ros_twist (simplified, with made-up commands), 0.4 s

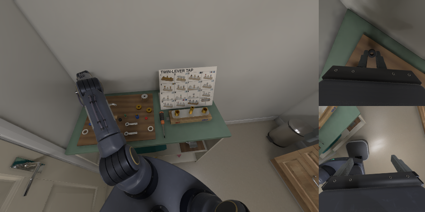R 331 -348 1287, 0 0 -100, 0 -100 0, 110. L 397 759 907, 9 15 -98, 85 -53 0, 22. Base. Head 25 52. Camera 40 35 1583, 56 26 -79, 43 -90 0

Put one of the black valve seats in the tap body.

right_twist: {linear: {x: 0.000, y: -0.001, z: 0.000}, angular: {x: 0.00, y: 0.00, z: 0.00}}
right_gripper: {position: 0.110}
left_twist: {linear: {x: 0.040, y: -0.237, z: 0.042}, angular: {x: 0.00, y: 0.00, z: -0.37}}
left_gripper: {position: 0.000}
cmd_vel: {linear: {x: 0.000, y: 0.000}, angular: {z: 0.000}}
head: {pan: 0.00, tilt: 0.00}
